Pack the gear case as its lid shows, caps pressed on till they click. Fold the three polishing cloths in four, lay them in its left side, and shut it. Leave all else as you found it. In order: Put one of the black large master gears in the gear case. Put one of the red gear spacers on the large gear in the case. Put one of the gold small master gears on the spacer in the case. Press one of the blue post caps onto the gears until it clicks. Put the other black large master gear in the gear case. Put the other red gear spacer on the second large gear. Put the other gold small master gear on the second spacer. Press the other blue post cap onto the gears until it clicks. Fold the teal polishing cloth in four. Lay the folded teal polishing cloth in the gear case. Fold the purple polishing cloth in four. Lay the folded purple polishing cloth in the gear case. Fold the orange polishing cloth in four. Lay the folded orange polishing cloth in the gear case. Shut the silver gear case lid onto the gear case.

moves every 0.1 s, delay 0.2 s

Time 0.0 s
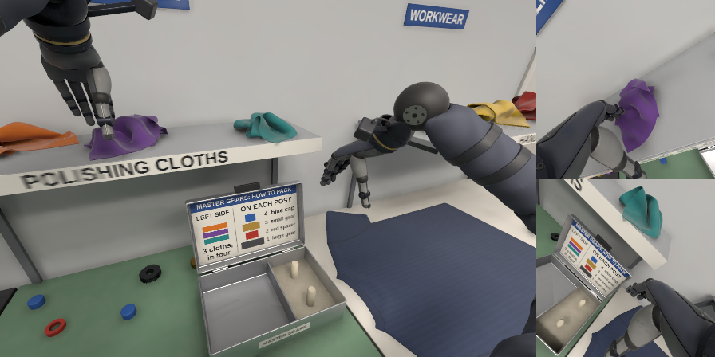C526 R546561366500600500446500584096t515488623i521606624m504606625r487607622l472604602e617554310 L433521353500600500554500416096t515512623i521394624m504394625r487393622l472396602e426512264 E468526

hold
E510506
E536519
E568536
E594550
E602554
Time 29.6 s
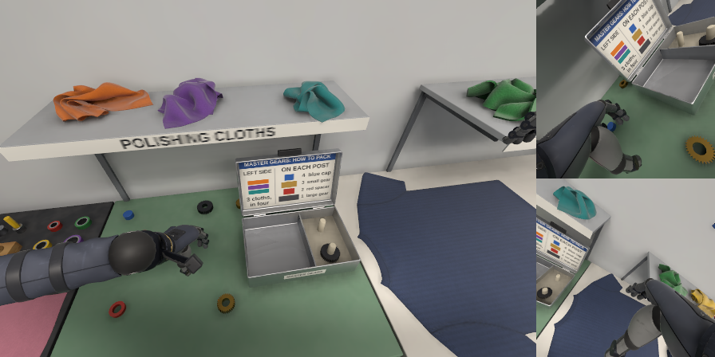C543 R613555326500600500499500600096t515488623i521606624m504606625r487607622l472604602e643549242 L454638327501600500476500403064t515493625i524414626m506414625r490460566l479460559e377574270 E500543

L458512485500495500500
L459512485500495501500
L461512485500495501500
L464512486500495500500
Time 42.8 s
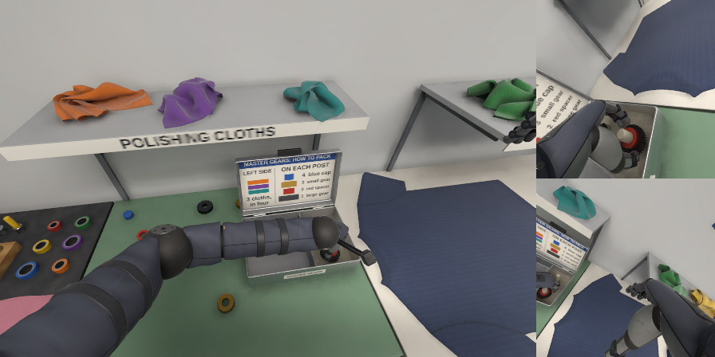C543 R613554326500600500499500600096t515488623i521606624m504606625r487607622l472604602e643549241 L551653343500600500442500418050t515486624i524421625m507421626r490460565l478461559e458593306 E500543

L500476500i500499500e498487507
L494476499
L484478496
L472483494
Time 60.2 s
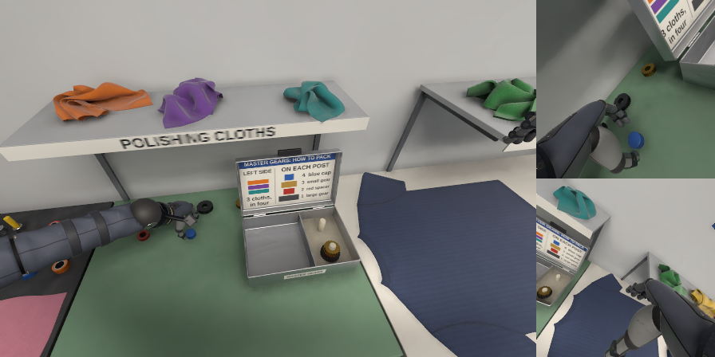C543 R613555326500600500499500600096t515488623i521606624m504606625r487607622l472604602e643549242 L439655363500600500482500402050t515486624i524421625m506421625r490460566l478461560e385579281 E500543

L500507500
L500509500
L500509500
L499509500
L499508500
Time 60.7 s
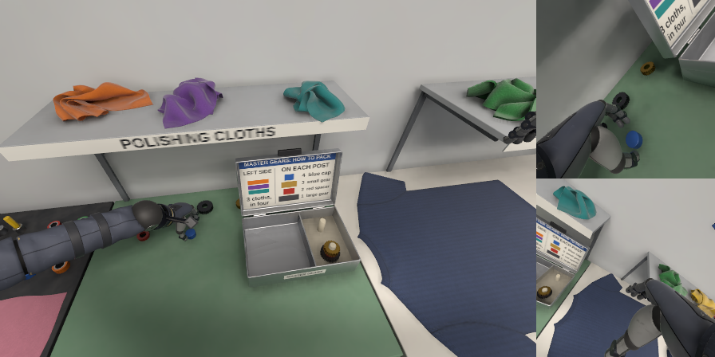C543 R613554326500600500499500600096t515488623i521606624m504606625r487607622l472604602e643549242 L439658363500600500482500402050t515486624i524421625m506421625r490460566l478461560e386581281 E500543

L500507500
L500506500
hold
hold
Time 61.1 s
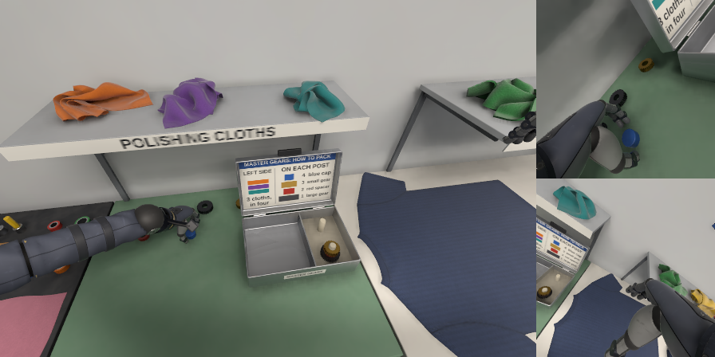C543 R613554326500600500499500600096t515488623i521606624m504606625r487607622l472604602e643549242 L439661363500600500482499402050t515486624i524421625m506421625r490460566l478461560e387582281 E500543

hold
Lt500495500i500505500m500504500
hold
Lt500495500i500505500m500504500
Lt500496500i500504500m500504500
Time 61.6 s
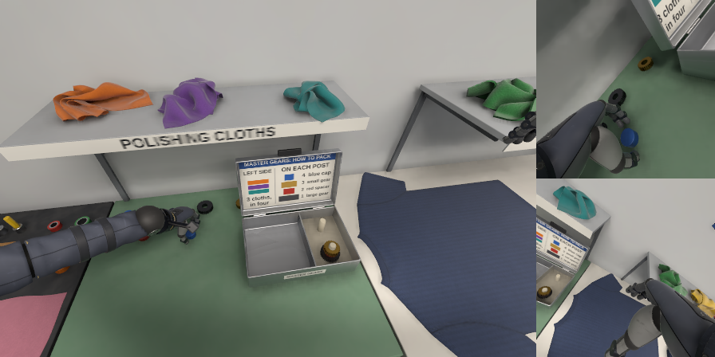C543 R613554326500600500499500600096t515488623i521606624m504606625r487607622l472604602e643549242 L439662363500600500482500402048t515485624i524422625m506421625r490460566l478461560e387583281 E500543

Lt500496500i500504500m500504500
Li500504500m500504500
Lt500496500i500504500m500504500
Lt500496500i500504500m500504500
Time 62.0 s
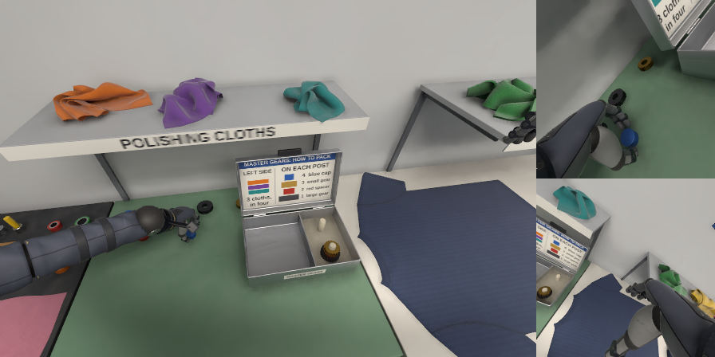C543 R613555326500600500499500600096t515488623i521606624m504606625r487607622l472604602e643549242 L439662363500600500482500402036t515479624i524428625m506427625r490460566l478461560e387583281 E500543

Lt500496500i500504500m500504500
Lt500496500i500504500m500504500
Lt499500500i499500500m500499500
Lt501490498i499504499m500504499r500500499l501500499
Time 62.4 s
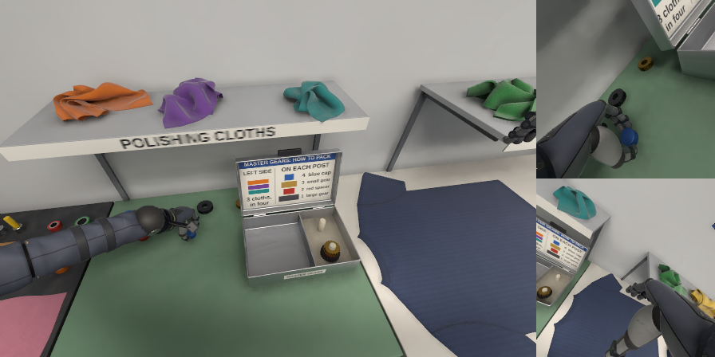C543 R613555326500600500499500600096t515488623i521606624m504606625r487607622l472604602e643549242 L439662363500600500482500402029t515476624i524432625m506431625r490460566l478461560e387583281 E500543

Lt502479494i499509497m500509497r500500497l501500497
Lt503472490i499514496m500513495
Lr500500497l501500497
Lt503473491i498515496m499514495r500500497l501500497
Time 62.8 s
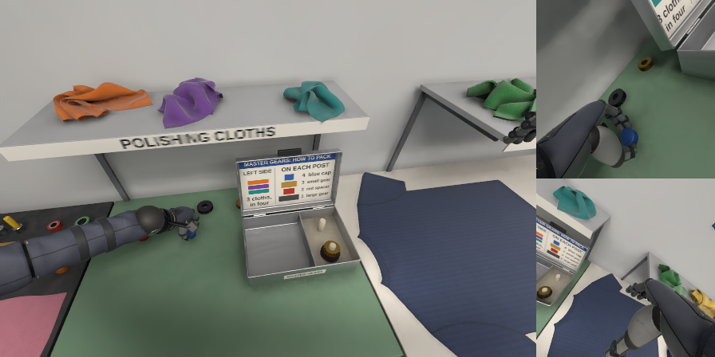C543 R613555326500600500499500600096t515488623i521606624m504606625r487607622l472604602e643549242 L439662363500600500482500402026t515474624i523433625m506432625r490460566l479461559e387583281 E500543

hold
Lr500500497l500500498
Ll500500498
L500496500r500499497
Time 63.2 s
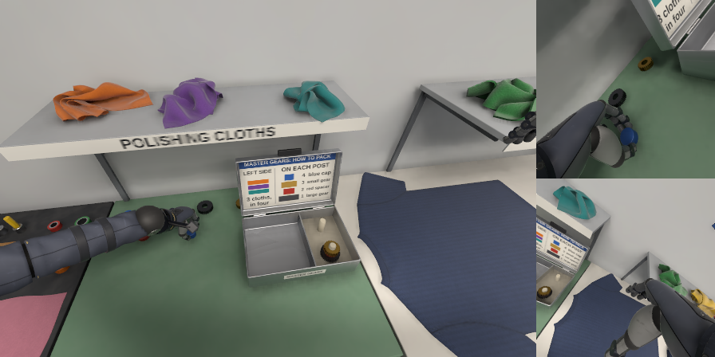C543 R613555326500600500499500600096t515488623i521606624m504606625r487607622l472604602e643549242 L439662363500600500482500402024t515473624i524435625m506433625r490460561l479461555e387583281 E500543

L500489499e496492500
L501483499r500499498l500499499e495489500
L503479497500501500500
L509477491500502500500
